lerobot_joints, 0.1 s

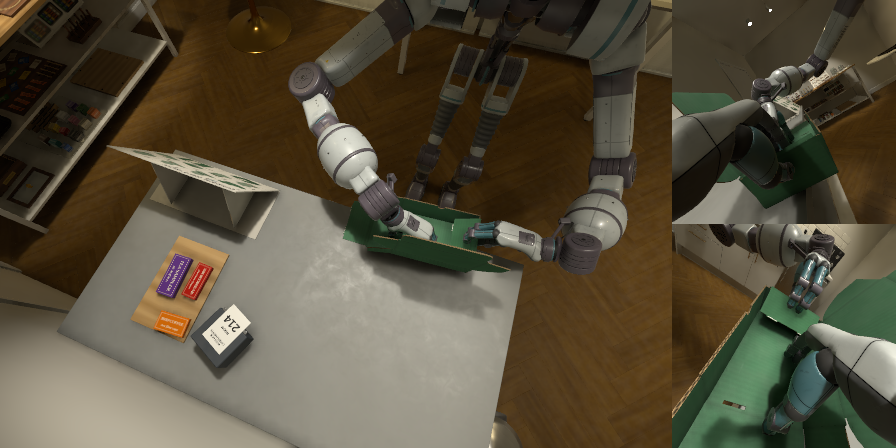R joints 81 43 -66 100 90 -63 -41, 674 -71 872, 1 2 -100, 6 100 2, 110, tips 22 -7 153, 29 124 155, 6 123 155. L joints 44 33 -15 105 101 -73 -59, 626 104 922, 5 -57 -82, -8 81 -58, 27, tips 22 -37 152, 29 -83 154, 6 -86 154. Torso joints 466. Base. Camera 1076 -120 1893, -34 -18 -93, -36 93 -5
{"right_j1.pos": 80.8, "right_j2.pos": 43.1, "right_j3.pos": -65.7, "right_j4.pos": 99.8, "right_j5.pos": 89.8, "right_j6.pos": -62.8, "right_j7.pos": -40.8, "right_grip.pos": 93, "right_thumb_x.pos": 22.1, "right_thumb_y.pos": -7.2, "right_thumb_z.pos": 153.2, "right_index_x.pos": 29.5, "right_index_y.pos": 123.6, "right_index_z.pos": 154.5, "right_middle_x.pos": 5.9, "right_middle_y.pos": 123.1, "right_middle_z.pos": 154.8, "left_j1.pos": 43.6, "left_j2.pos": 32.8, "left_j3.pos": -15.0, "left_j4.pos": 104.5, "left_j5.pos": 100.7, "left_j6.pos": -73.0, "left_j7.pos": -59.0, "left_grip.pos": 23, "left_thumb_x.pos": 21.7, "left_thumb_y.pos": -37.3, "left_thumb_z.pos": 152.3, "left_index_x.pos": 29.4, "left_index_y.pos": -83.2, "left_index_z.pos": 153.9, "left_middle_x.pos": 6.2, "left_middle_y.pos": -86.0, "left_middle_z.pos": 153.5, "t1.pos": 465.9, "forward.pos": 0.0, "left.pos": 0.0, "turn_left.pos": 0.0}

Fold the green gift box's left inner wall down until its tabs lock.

{"right_j1.pos": 80.1, "right_j2.pos": 42.9, "right_j3.pos": -66.0, "right_j4.pos": 99.0, "right_j5.pos": 89.7, "right_j6.pos": -62.3, "right_j7.pos": -41.2, "right_grip.pos": 80, "right_thumb_x.pos": 22.5, "right_thumb_y.pos": -0.3, "right_thumb_z.pos": 154.7, "right_index_x.pos": 29.4, "right_index_y.pos": 123.6, "right_index_z.pos": 154.5, "right_middle_x.pos": 5.0, "right_middle_y.pos": 119.9, "right_middle_z.pos": 155.4, "left_j1.pos": 43.7, "left_j2.pos": 32.3, "left_j3.pos": -14.2, "left_j4.pos": 104.2, "left_j5.pos": 102.3, "left_j6.pos": -73.3, "left_j7.pos": -59.8, "left_grip.pos": 23, "left_thumb_x.pos": 21.7, "left_thumb_y.pos": -38.4, "left_thumb_z.pos": 152.1, "left_index_x.pos": 29.4, "left_index_y.pos": -84.5, "left_index_z.pos": 154.6, "left_middle_x.pos": 6.2, "left_middle_y.pos": -88.1, "left_middle_z.pos": 154.1, "t1.pos": 465.1, "forward.pos": 0.0, "left.pos": 0.0, "turn_left.pos": 0.0}
